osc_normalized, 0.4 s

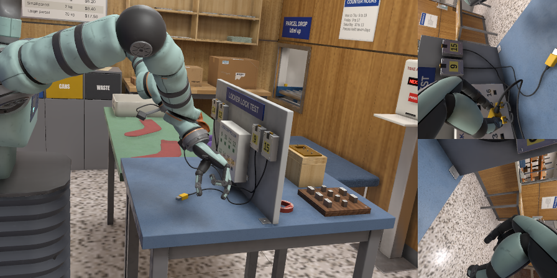R 493 -309 973, -22 -48 -85, 90 -43 0, 27, tips 13 12 104, 13 67 105, 5 36 62. L 523 -3 1012, 41 34 -85, -63 77 0, 5, tips 13 -25 104, 13 -48 105, 6 -38 53. Base. Camera 209 -1124 1338, 30 92 -27, 95 -29 8

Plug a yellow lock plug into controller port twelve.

[0.001, 0.002, 0.000, 0.000, 0.000, 0.000, 0.33, 0.000, 0.000, 0.000, 0.000, 0.000, 0.000, 0.000, 0.000, 0.000, 0.163, -0.212, -0.046, 0.002, 0.004, -0.745, 1.00, 0.000, 0.000, 0.000, 0.000, 0.000, 0.000, 0.000, 0.000, 0.000, 0.000, 0.000, 0.000]
